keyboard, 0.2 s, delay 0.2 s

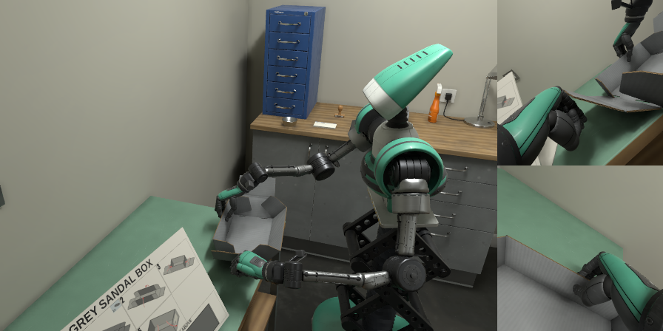R -76 867 1356, -11 97 -21, -99 -8 13, 0, tips 15 38 123, 21 50 125, 3 50 124, -13 49 122, -28 50 109. L -11 865 1042, -43 82 37, 70 56 -44, 0, tips 21 -44 80, 18 -44 123, 7 -43 75, -10 -41 66, -22 -39 60. Base. Camera 926, 1 43 90, 100 -2 0

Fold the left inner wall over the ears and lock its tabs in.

R> f6 index 0 -1 -1 middle 0 -1 -1 little 0 1 1 L> index 0 1 -1
